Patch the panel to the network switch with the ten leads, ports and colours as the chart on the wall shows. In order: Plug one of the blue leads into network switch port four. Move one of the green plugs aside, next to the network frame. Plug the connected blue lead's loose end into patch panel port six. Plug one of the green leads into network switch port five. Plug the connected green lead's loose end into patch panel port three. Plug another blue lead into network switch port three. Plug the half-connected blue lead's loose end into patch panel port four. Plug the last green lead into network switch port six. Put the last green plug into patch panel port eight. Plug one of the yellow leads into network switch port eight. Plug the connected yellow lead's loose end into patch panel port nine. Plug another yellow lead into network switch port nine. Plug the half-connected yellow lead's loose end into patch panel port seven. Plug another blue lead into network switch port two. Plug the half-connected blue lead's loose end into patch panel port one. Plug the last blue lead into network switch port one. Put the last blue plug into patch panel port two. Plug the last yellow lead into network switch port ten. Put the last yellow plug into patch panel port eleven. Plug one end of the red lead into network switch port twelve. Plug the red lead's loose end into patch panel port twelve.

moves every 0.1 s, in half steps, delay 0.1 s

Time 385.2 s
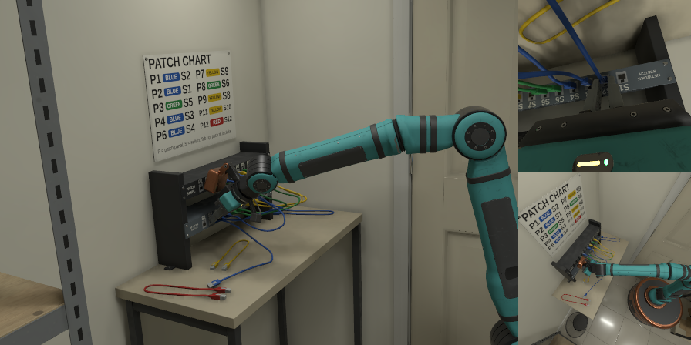C513 R461616617435564541448501415023

R472478369498478496500
R486494383496460491500
R505498401494446489500
R521500420494434487500
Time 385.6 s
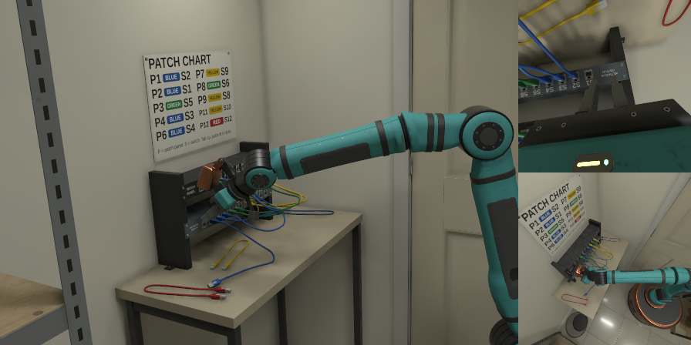C513 R458613598432566532459502409023

R527502432495430487500
R529504435496426484500
R533506434497420484500
R537506428499412482500
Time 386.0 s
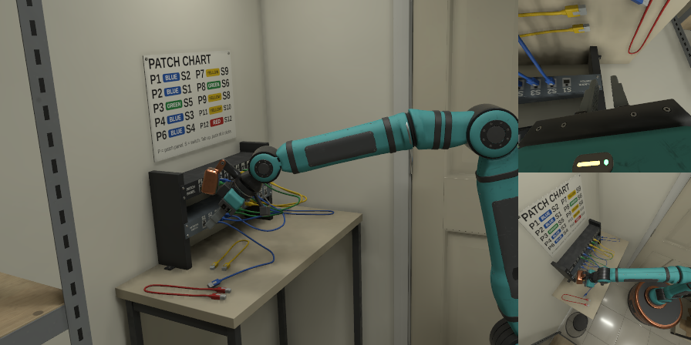C513 R462614587431572505495502400023

R542506423501406482500
R544506421503402482500
R544506421505404483500
R543508423507406483500
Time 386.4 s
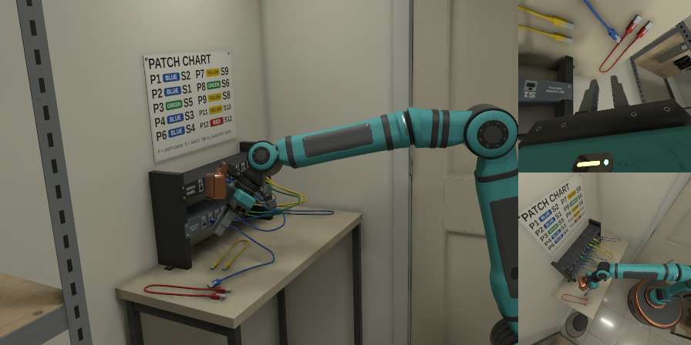C513 R468615575444579475543502410023

R538506434508418486500
R531504449507434490500
R522502468505456493500
hold
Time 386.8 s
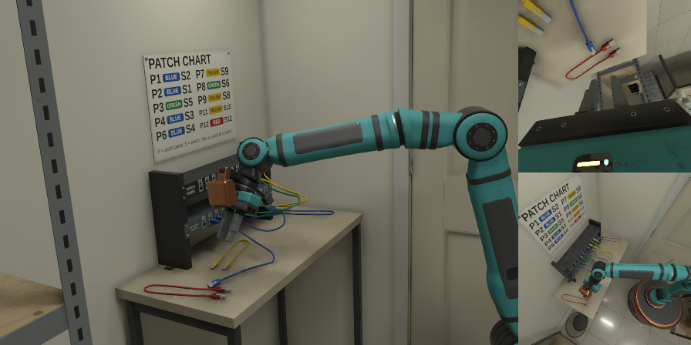C513 R473617565464584459576501435023

hold
hold
hold
R499522505506504510497
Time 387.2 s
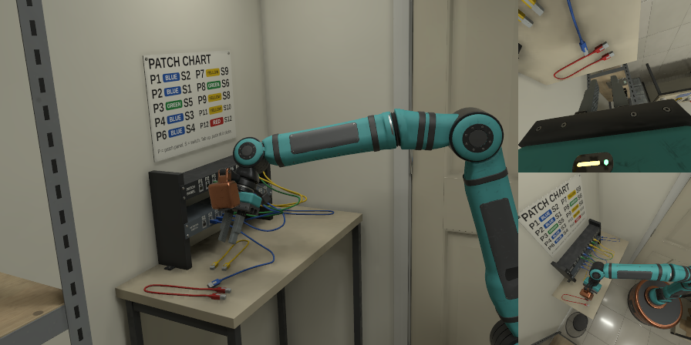C513 R474617563468585458580501441023

R493548511514508524497
R486584520527514542500
R480606526535516551500
R473614524533514545500
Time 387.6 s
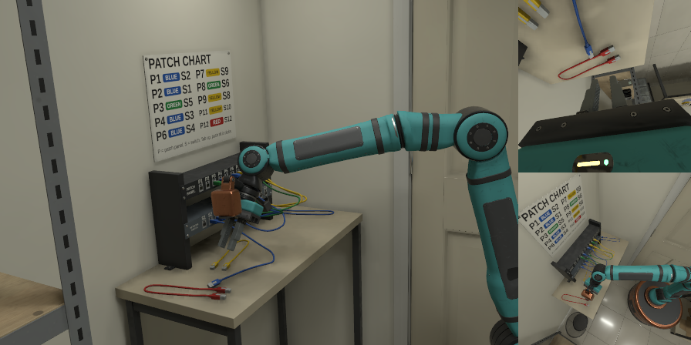C513 R472625565455583466577516438020

R468606516525510534500
R466586511
R473566507507504510500
R482538503
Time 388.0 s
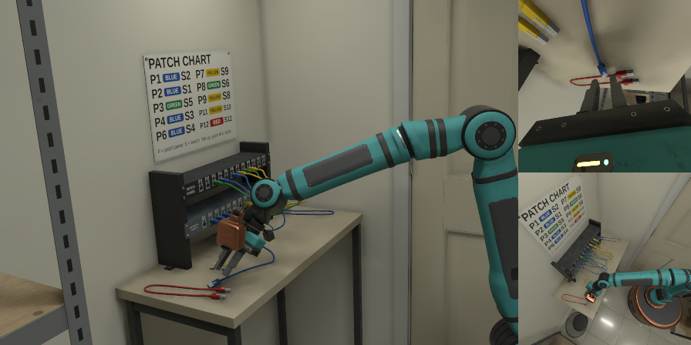C513 R467642568440577479569537437020

R493520500501502502480
R498506501
hold
hold
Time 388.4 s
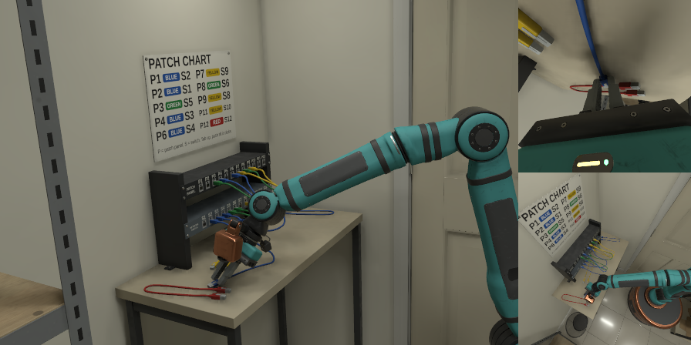C513 R465645568439577480568538437013

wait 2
R503474500
R501444502500504500500
R501404509496520498500
R502378516491538494500
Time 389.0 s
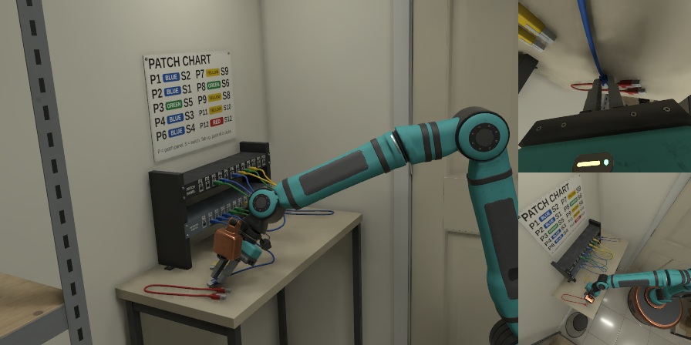C513 R465641568439577481567538436013

R500366526485558491500
R499366530482572489500
R497366537480584489500
R496362540478592492500
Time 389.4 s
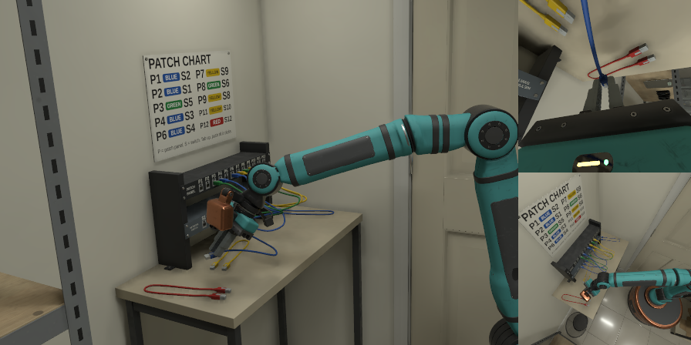C513 R464621572439579493547529416013

R496356547474600496500
R498356556472602498500
R500370578472600502500
R500400606477592504500
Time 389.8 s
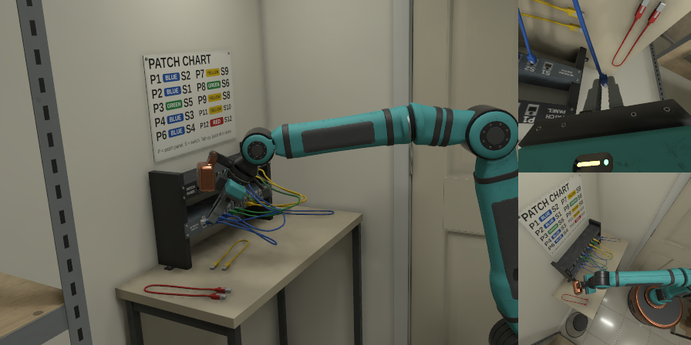C513 R463600579444582513498514401013

R502432628480578505500
R503464640484564505500
R502490632489548506500
R499512604493532504500
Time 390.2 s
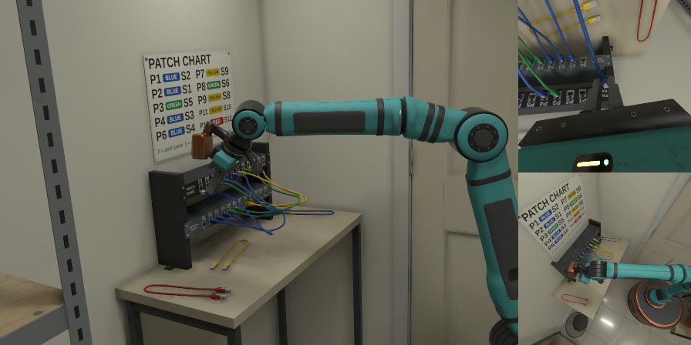C513 R463590598450583526458503409013

R496522572497518503500
hold
R499510518
hold
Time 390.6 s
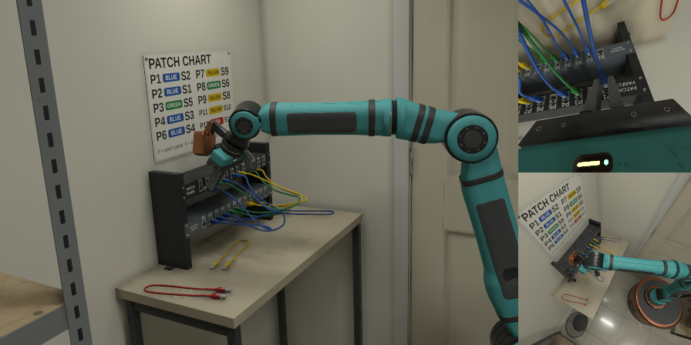C513 R462593609452582529448500414013

hold
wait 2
R501496502501500502500
R499496503501500506500
R495494504500500509500
